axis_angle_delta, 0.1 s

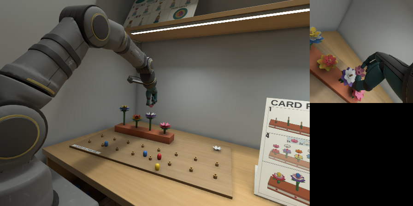R 632 98 172, 0 0 -100, 99 14 0, 14, tips 14 19 90, 14 55 92, 5 37 57. Base. Camera -11 -340 314, 83 54 -16, 55 -83 5

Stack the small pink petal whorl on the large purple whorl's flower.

position: 0.1 0.1 0.0; rotation: -0.04 0.98 0.22 0.2; gripper: 1.2; thumb: 0.0 0.1 0.0; index: 0.1 -0.2 0.0; middle: 0.0 -0.1 0.1
base: 0.0 0.0 0.0
